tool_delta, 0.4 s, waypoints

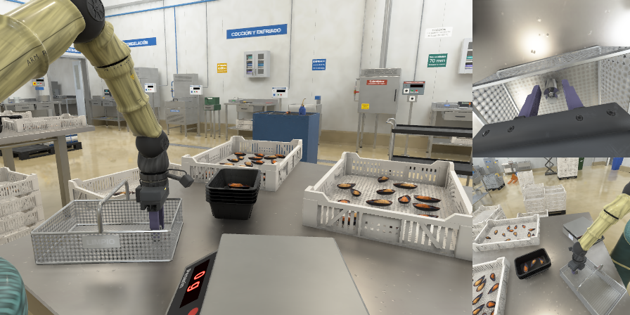R -201 353 732, 0 100 -1, 3 -1 -100, 42. Camera 386, 0 22 97, 100 0 0

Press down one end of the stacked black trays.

R501500488500500500500
